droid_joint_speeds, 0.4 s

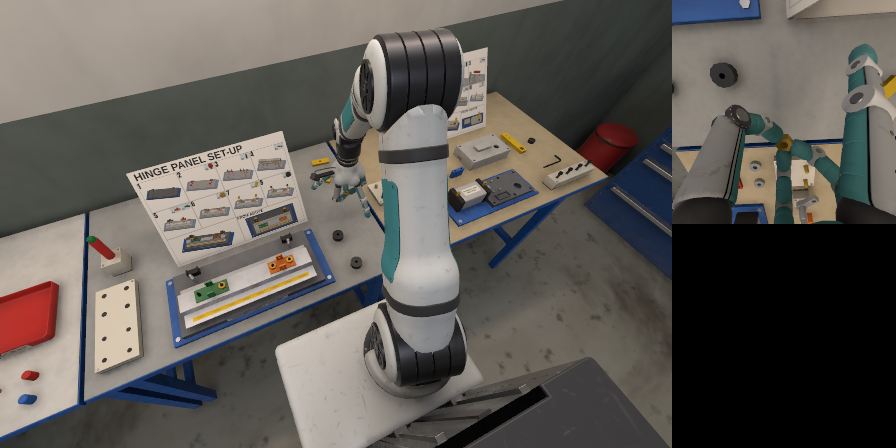R joints 13 32 108 0 39 43, 558 -117 91, 1 0 -100, 55 -84 1, 15, tips 0 -15 133, 101 -33 139, 9 13 132, -9 12 133, -97 -32 141. Torso joints 733. Base. Head -23 55. Camera 8 157 818, 52 -23 -82, -40 -92 0

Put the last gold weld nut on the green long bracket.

[-0.37, -0.39, 0.38, 0.00, 0.02, -0.17, 1.00, 0.000, 0.000, 0.000, -0.006, 0.003, 0.003, 0.000, 0.000, 0.000, 0.000, 0.000, 0.000, 0.008, 0.002, 0.003, 0.000, 0.000, 0.000, 0.000, 0.00, 0.00]
